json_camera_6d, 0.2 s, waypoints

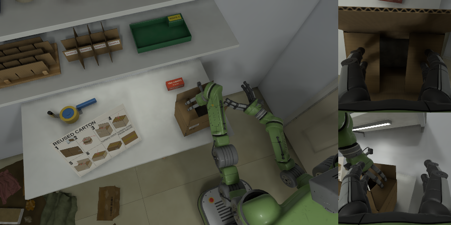R 358 -103 1169, -69 -67 26, 72 -63 30, 126, tips 18 -74 146, 18 74 147, -18 74 147, -18 -74 147. L 176 -61 1275, -13 15 98, 92 -36 18, 126, tips 18 74 146, 18 -74 147, -18 -75 146, -18 74 147. Base. Camera 1335, 1 -42 -91
{"right": {"position": [0.358, -0.103, 1.169], "rotation": [0.037, -0.390, -0.920, 0.719, -0.629, 0.295], "gripper": 0.126, "thumb": [0.018, -0.074, 0.146], "index": [0.018, 0.074, 0.147], "middle": [-0.018, 0.074, 0.147], "ring": [-0.018, -0.074, 0.147]}, "left": {"position": [0.176, -0.061, 1.275], "rotation": [-0.382, -0.919, 0.095, 0.915, -0.363, 0.175], "gripper": 0.126, "thumb": [0.018, 0.074, 0.146], "index": [0.018, -0.074, 0.147], "middle": [-0.018, -0.075, 0.146], "ring": [-0.018, 0.074, 0.147]}, "base": [0.000, 0.000, 0.000]}

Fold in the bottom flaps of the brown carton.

{"right": {"position": [0.356, -0.103, 1.170], "rotation": [0.036, -0.390, -0.920, 0.719, -0.629, 0.296], "gripper": 0.126, "thumb": [0.018, -0.074, 0.147], "index": [0.018, 0.074, 0.147], "middle": [-0.018, 0.074, 0.147], "ring": [-0.018, -0.074, 0.147]}, "left": {"position": [0.175, -0.059, 1.279], "rotation": [-0.383, -0.919, 0.095, 0.914, -0.363, 0.178], "gripper": 0.126, "thumb": [0.018, 0.075, 0.146], "index": [0.018, -0.074, 0.147], "middle": [-0.018, -0.074, 0.146], "ring": [-0.018, 0.072, 0.148]}, "base": [0.000, 0.000, 0.000]}
